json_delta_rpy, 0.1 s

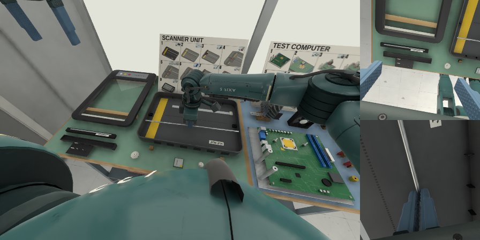R 455 59 47, 0 -2 -100, -100 -8 1, 5. L 393 418 372, 0 0 -100, 0 -100 0, 110. Base. Head 14 50. Camera 104 18 495, 62 15 -77, 24 -97 0

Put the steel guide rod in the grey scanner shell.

{"right": {"position": {"x": 13.6, "y": 0.4, "z": -0.9}, "rotation": {"roll": -0.6, "pitch": 0.2, "yaw": -0.7}, "grip": 0.00}}
